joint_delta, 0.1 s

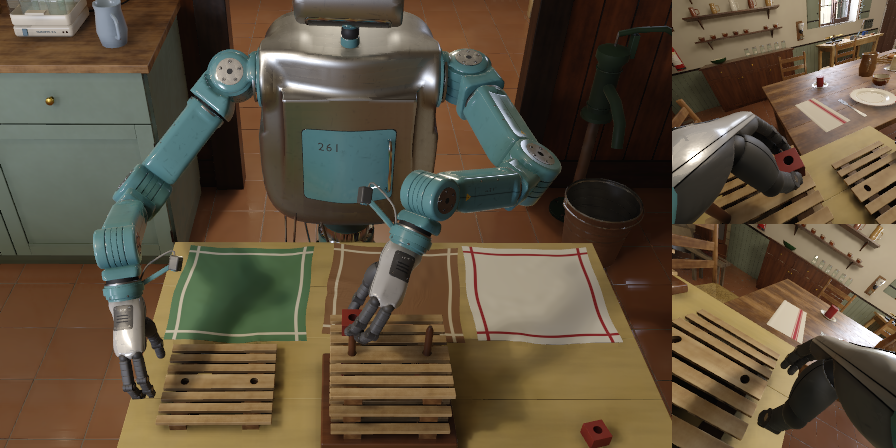R joints 50 38 -19 83 46 -73 18, 637 -337 849, 1 22 -98, 100 -6 0, 68, tips 15 6 124, 21 89 125, 4 89 125. L joints 92 18 -65 76 60 -65 64, 665 1 1007, -2 -51 -86, -100 1 1, 30, tips 15 -24 124, 21 -69 125, 4 -69 125. Torso joints 228. Base. Camera 1398 -27 1779, -78 0 -62, 0 100 0

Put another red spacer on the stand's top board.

R500500500500500500500501t500500500i500500500m500500500 L494501499503495505502486t500492499i501505499m500503499 B500500500
